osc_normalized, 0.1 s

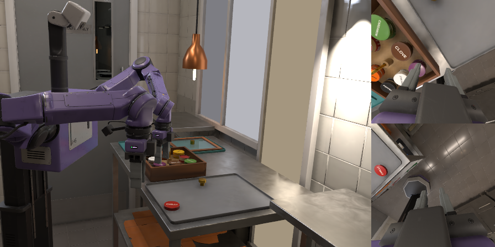R 453 -353 197, 0 -1 -100, 6 -100 1, 32. L 417 125 102, 0 0 -100, -24 -97 0, 61. Base. Camera 695 -1203 561, -13 97 -22, 99 15 4

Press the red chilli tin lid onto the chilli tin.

[0.000, 0.000, 0.000, 0.000, 0.000, 0.000, 0.32, 0.050, -0.133, -0.017, 0.000, -0.004, 0.060, -0.41, 0.000, 0.000, 0.000]
